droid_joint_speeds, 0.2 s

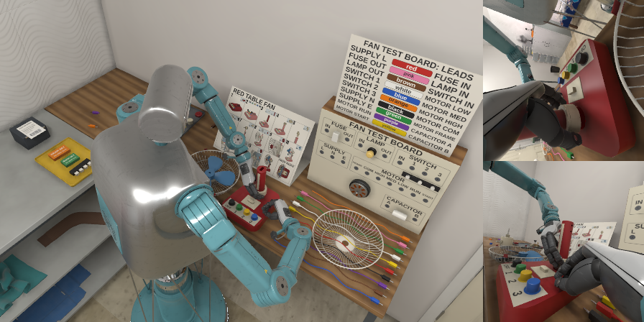R joints 26 42 -47 87 130 -47 -63, 394 -92 53, -22 72 -66, 57 65 51, 0, tips 14 40 123, 21 50 125, 4 49 124. L joints 97 24 -131 101 -20 5 48, 427 -2 67, 48 -32 -82, 56 83 0, 63, tips 15 -8 124, 22 -86 125, 4 -86 126. Torso joints 350. Base. Camera -235 -810 1281, 41 57 -71, 83 -56 2

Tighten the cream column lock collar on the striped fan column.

[0.00, 0.00, 0.00, 0.00, 0.00, 0.00, 0.00, 1.00, 0.000, 0.000, 0.000, 0.002, 0.003, 0.005, 0.000, 0.000, 0.000, 0.20, -0.32, -0.33, 0.64, 0.71, -1.86, 0.54, 0.34, 0.000, 0.000, 0.000, 0.000, 0.000, 0.000, 0.000, 0.000, 0.000, 0.000, 0.000, 0.000, 0.00]
